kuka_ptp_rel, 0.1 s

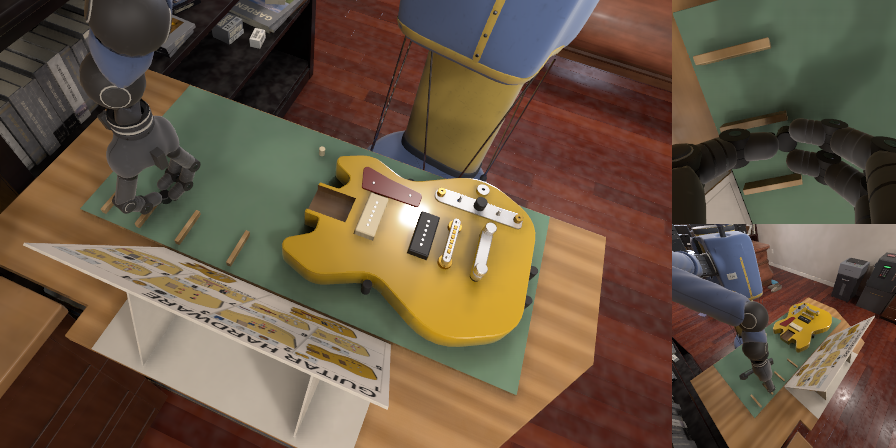R joints 117 25 -128 80 -68 28 -33, 916 -229 35, 0 0 -100, -100 8 0, 7, tips 0 -16 158, 15 14 160, -15 13 160. Torso joints 553. Base. Camera 1154 244 716, -47 -24 -85, -56 82 8

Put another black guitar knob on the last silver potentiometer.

PTP_REL {A1 0.00, A2 -0.11, A3 0.02, A4 -0.16, A5 -0.06, A6 0.09, A7 -0.06}
GRIP(0.0)
SET_thumb({thumb_x 0.0, thumb_y 1.6, thumb_z 0.1})
SET_middle({middle_x 0.0, middle_y -1.0, middle_z 0.0})
